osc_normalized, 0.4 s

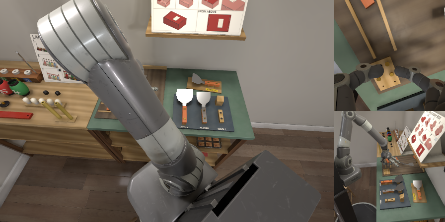R 493 -112 70, 9 -8 -99, 39 -91 11, 20, tips 0 -23 158, 30 124 157, 0 20 160, -30 125 157. Base. Head -40 56. Camera -5 111 771, 43 -36 -83, -64 -77 0

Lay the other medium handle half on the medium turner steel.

[0.386, 0.405, 0.001, -0.008, 0.040, 0.426, 0.74, 0.000, 0.000, 0.000, 0.000, 0.000, 0.000, 0.000, 0.000, 0.000, 0.000, 0.000, 0.000, 0.000, 0.000, 0.000, 0.000, 0.000]
